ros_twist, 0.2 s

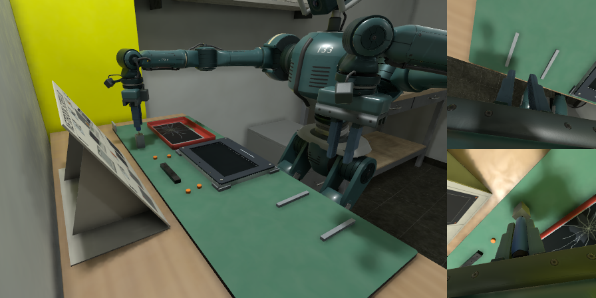R 642 -240 103, -1 0 -100, -44 -90 0, 17. L 374 360 182, 0 0 -100, 21 -98 0, 22. Base. Camera 793 647 392, -44 -80 -41, -88 48 2

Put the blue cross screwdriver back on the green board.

right_twist: {linear: {x: 0.001, y: 0.000, z: -0.047}, angular: {x: 0.00, y: 0.00, z: 0.00}}
right_gripper: {position: 0.000}
left_twist: {linear: {x: 0.000, y: 0.000, z: 0.000}, angular: {x: 0.00, y: 0.00, z: 0.00}}
left_gripper: {position: 0.022}
cmd_vel: {linear: {x: 0.000, y: 0.000}, angular: {z: 0.00}}
